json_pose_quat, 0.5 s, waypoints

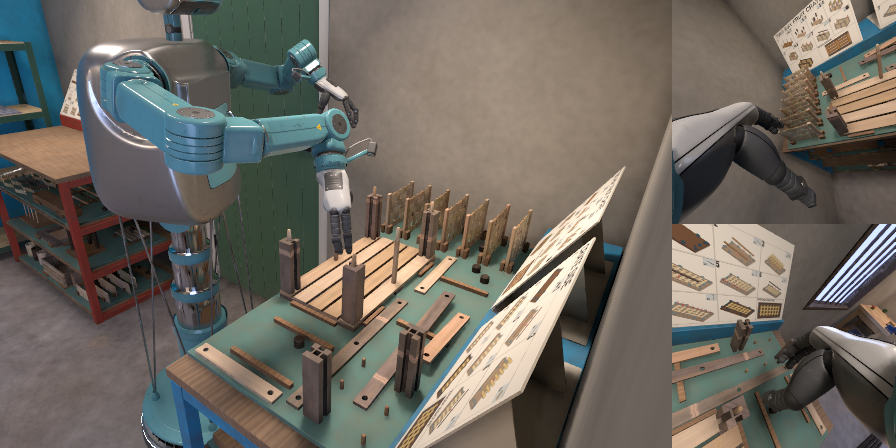R 496 -321 260, 15 6 -99, 7 -100 -5, 49, tips 15 14 125, 22 79 126, 4 79 125. L 397 265 362, 0 0 -100, -100 1 0, 96, tips 15 12 123, 21 -106 124, 4 -106 125. Base. Camera 567 -1089 655, -11 90 -43, 99 13 2
{"right": {"position": [0.496, -0.321, 0.260], "rotation": [0.027, -0.996, -0.032, -0.075], "gripper": 0.049, "thumb": [0.015, 0.014, 0.125], "index": [0.022, 0.079, 0.126], "middle": [0.004, 0.079, 0.125]}, "left": {"position": [0.397, 0.265, 0.362], "rotation": [0.002, 0.705, -0.709, 0.000], "gripper": 0.096, "thumb": [0.015, 0.012, 0.123], "index": [0.021, -0.106, 0.124], "middle": [0.004, -0.106, 0.125]}, "base": [0.000, 0.000, 0.000]}

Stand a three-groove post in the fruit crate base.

{"right": {"position": [0.474, -0.513, 0.202], "rotation": [0.001, -0.969, 0.246, -0.006], "gripper": 0.050, "thumb": [0.015, 0.015, 0.125]}}
